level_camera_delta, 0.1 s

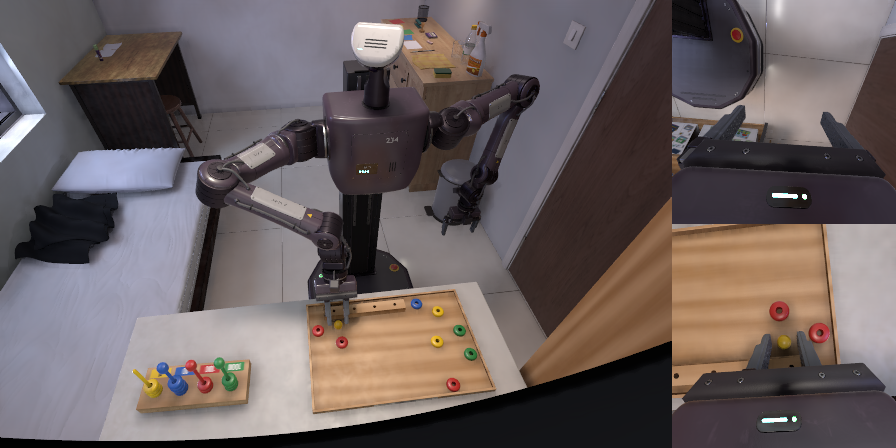R -7 891 502, 5 87 -50, -99 0 -11, 36. L 482 1053 991, -1 100 0, 99 0 12, 110. Base. Camera 1697, -1 71 70, 100 1 0

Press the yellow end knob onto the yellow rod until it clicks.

R499516500500500500500 L500500500500500500500
